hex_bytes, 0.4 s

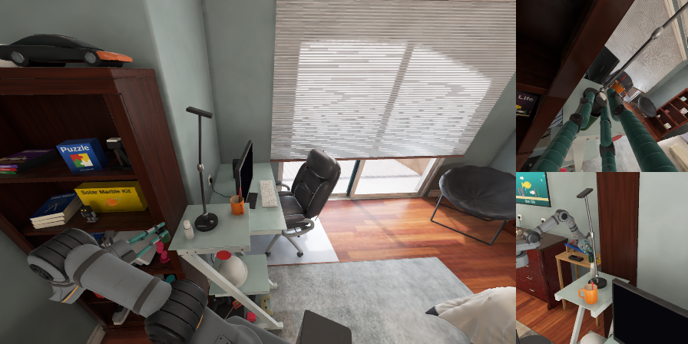R -428 605 547, 45 14 88, 23 -97 4, 31. Base. Camera 753, 0 50 87, 100 0 0

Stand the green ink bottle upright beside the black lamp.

449898AB57AD699834D55800800800
